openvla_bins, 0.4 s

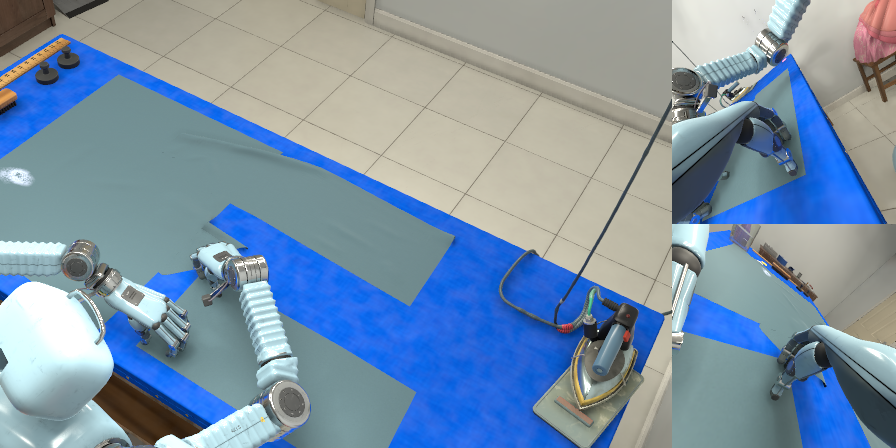R -285 132 1860, -4 69 72, -54 -62 56, 46, tips 16 57 128, 25 120 127, 6 120 127, -11 121 122, -27 124 106. L -381 256 1737, -4 69 73, -93 -28 22, 46, tips 16 -58 128, 25 -120 127, 6 -121 127, -11 -121 122, -28 -124 106. Camera 1478, 5 -68 -73

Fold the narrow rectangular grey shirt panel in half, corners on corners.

130 130 125 128 128 128 62 128 137 128 128 121 127 128 124 128 128 122 128 128 122 128 132 128 126 128 128 128 66 128 118 127 127 136 127 128 132 127 128 131 128 128 132 128
